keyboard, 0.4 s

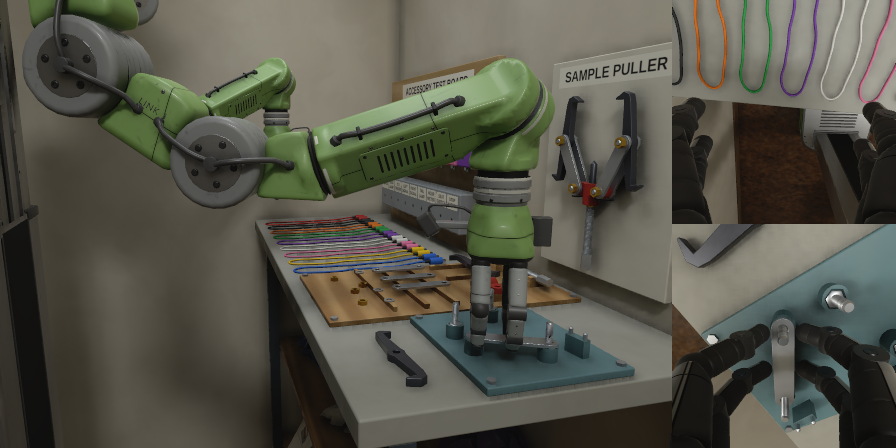R 179 229 553, 0 100 1, 24 -1 97, 21, tips 19 -19 147, 18 18 146, -18 18 147, -18 -19 147. L -137 140 1200, 0 100 0, 31 0 -95, 126, tips 18 74 147, 18 -74 147, -18 -74 147, -18 74 147. Base. Camera 259, 0 18 98, 100 1 0

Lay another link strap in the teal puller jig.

R> a10 r42 w40 q4 z8 thumb 0 -3 0 index 0 2 0 middle 0 3 0 ring 0 -2 0
